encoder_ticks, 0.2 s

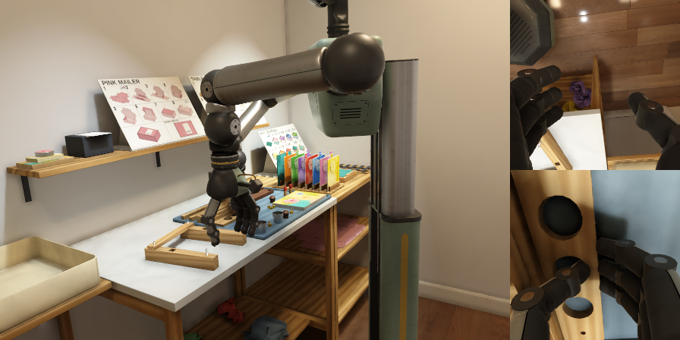R joints 69 59 -109 105 -56 -19 -14, 404 -327 23, 0 -1 -100, -83 56 0, 5, tips 0 -13 144, 23 10 146, 0 10 146, -23 10 146. L joints 108 85 -113 122 -84 -2 -8, 376 433 236, 0 0 -100, 70 71 0, 66, tips 0 43 145, 23 -41 147, 0 -41 147, -23 -41 147. Torso joints 855. Base. Camera 291 1284 560, 3 -98 -21, -100 -1 -6
2836,2716,809,3238,1406,1827,1889,5,0,-13,144,23,10,146,0,10,146,-23,10,146,3271,3010,761,3436,1090,2029,1961,66,0,43,145,23,-41,147,0,-41,147,-23,-41,147,855,0,0,2048

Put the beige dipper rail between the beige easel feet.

2839,2719,811,3244,1401,1827,1892,0,0,3,137,23,2,143,0,2,143,-23,3,143,3271,3011,762,3437,1089,2029,1961,66,0,43,145,23,-41,147,0,-41,147,-23,-41,147,855,0,0,2048
